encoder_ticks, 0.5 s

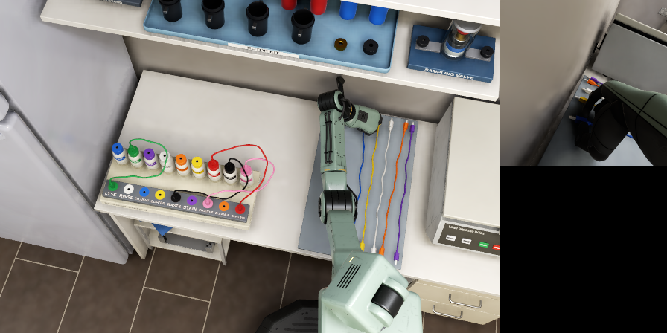R joints -3 48 52 -39 -95 104, 800 -101 757, 25 -5 -97, -20 -98 0, 0, tips 22 41 128, 28 67 130, 8 53 78, -13 50 69. Torso joints 478. Base. Camera -177 210 2530, 41 4 -91, 6 -100 -2
2014,2597,2638,1599,963,3230,0,22,41,128,28,67,130,8,53,78,-13,50,69,478,0,0,2048

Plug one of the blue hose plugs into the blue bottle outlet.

2014,2602,2673,1596,932,3204,0,27,65,115,30,47,116,8,54,75,-13,52,67,478,0,0,2048
